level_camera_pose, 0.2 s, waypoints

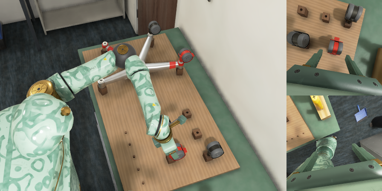R -22 883 196, 0 100 0, 15 0 -99, 110. L 115 1060 557, 30 95 11, 32 1 -95, 73. Base. Camera 1189, 1 80 61, 100 -1 0
R495721299500600500515500401110 L529765389530595511532501405073 B500500500

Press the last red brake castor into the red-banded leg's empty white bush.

L529765389531595511532501405073
